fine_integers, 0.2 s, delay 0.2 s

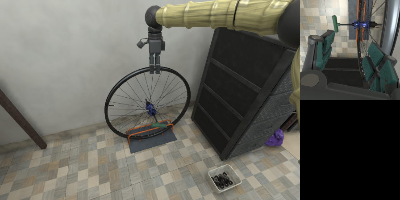R 811 86 680, -5 -1 -100, 98 17 -5, 66. Base. Head 8 40. Camera 134 12 1032, 76 11 -64, 14 -99 0
81060,8649,67952,-20095,-23801,639,6578,0,0,0,1441,7010

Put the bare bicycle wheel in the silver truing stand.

87625,11931,67792,-16965,-26125,722,6577,13,0,0,1439,7010
